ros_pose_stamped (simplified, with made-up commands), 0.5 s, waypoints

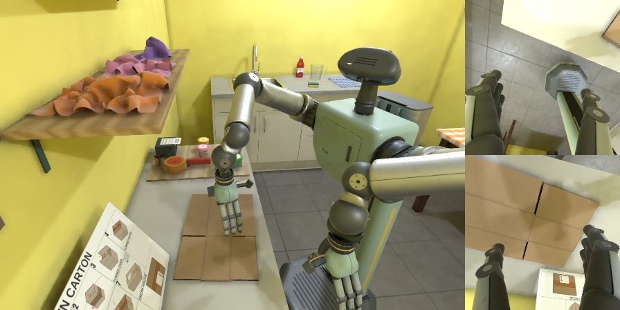R 560 -5 151, 0 0 -100, 0 100 0, 126, tips 0 -75 145, 23 74 147, 0 74 147, -23 74 147. L 405 344 167, 0 0 -100, 0 -100 0, 126, tips 0 76 145, 23 -74 147, 0 -74 147, -23 -74 147. Base. Camera 772 645 786, -30 -81 -50, -94 35 -1
right_pose: {position: {x: 0.5596, y: -0.0051, z: 0.1508}, orientation: {x: 0.000, y: -1.000, z: 0.001, w: 0.001}}
right_gripper: {position: 0.1261}
right_thumb: {thumb_x: 0.0000, thumb_y: -0.0753, thumb_z: 0.1451}
right_index: {index_x: 0.0230, index_y: 0.0736, index_z: 0.1467}
right_middle: {middle_x: 0.0000, middle_y: 0.0736, middle_z: 0.1467}
right_ring: {ring_x: -0.0230, ring_y: 0.0737, ring_z: 0.1467}
left_pose: {position: {x: 0.4049, y: 0.3443, z: 0.1673}, orientation: {x: 1.000, y: 0.000, z: -0.001, w: 0.001}}
left_gripper: {position: 0.1261}
left_thumb: {thumb_x: 0.0000, thumb_y: 0.0757, thumb_z: 0.1449}
left_index: {index_x: 0.0230, index_y: -0.0741, index_z: 0.1465}
left_middle: {middle_x: 0.0000, middle_y: -0.0741, middle_z: 0.1465}
left_ring: {ring_x: -0.0230, ring_y: -0.0741, ring_z: 0.1465}
base: {forward: 0.0000, left: 0.0000, turn_left: 0.000}

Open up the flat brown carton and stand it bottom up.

right_pose: {position: {x: 0.5342, y: -0.0848, z: 0.1491}, orientation: {x: 0.343, y: -0.939, z: -0.014, w: -0.024}}
right_gripper: {position: 0.1017}
right_thumb: {thumb_x: 0.0000, thumb_y: -0.0598, thumb_z: 0.1455}
right_index: {index_x: 0.0230, index_y: 0.0575, index_z: 0.1471}
right_middle: {middle_x: 0.0000, middle_y: 0.0575, middle_z: 0.1471}
right_ring: {ring_x: -0.0230, ring_y: 0.0575, ring_z: 0.1471}
left_pose: {position: {x: 0.4048, y: 0.3443, z: 0.1673}, orientation: {x: 1.000, y: 0.000, z: -0.001, w: 0.000}}
